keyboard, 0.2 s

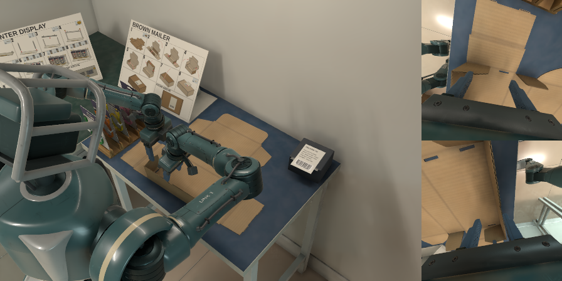R -173 1059 887, -21 96 17, -62 0 -79, 47. L -226 1074 1004, 0 100 0, 61 0 79, 80. Base. Camera 1158, -3 72 70, 100 4 0

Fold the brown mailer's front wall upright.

R> a18 f19 s11 x19 L> x1
